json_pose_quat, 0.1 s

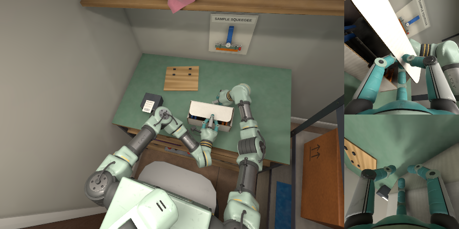R 679 -52 83, 18 45 -88, -96 -14 -26, 30, tips 0 -23 146, 20 12 147, -20 11 146. L 524 -53 176, 99 5 -11, 11 0 99, 0, tips 0 10 142, 5 -2 145, -4 -2 145. Base. Camera 136 -98 1040, 35 27 -89, 33 -93 -15
{"right": {"position": [0.679, -0.052, 0.083], "rotation": [0.236, -0.750, 0.613, 0.075], "gripper": 0.030, "thumb": [0.000, -0.023, 0.146], "index": [0.020, 0.012, 0.147], "middle": [-0.020, 0.011, 0.146]}, "left": {"position": [0.524, -0.053, 0.176], "rotation": [0.458, 0.513, 0.540, 0.485], "gripper": 0.000, "thumb": [0.000, 0.010, 0.142], "index": [0.005, -0.002, 0.145], "middle": [-0.004, -0.002, 0.145]}, "base": [0.000, 0.000, 0.000]}

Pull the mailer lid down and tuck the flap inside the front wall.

{"right": {"position": [0.680, -0.054, 0.088], "index": [0.020, 0.012, 0.146], "middle": [-0.020, 0.012, 0.146]}, "left": {"position": [0.525, -0.052, 0.172], "rotation": [0.451, 0.517, 0.545, 0.482], "gripper": 0.043, "thumb": [0.000, -0.014, 0.126], "index": [-0.030, 0.018, 0.107], "middle": [0.031, 0.017, 0.107]}}
